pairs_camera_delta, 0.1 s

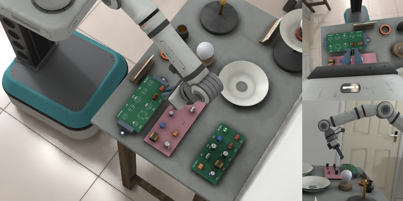R 52 -23 1588, -46 5 89, 59 -73 35, 11. Camera 2357, 2 -41 -91

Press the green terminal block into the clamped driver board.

position x=-8 y=-7 z=+2 rotation rx=+0.1 ry=+3.6 rz=+8.2 grip=-11
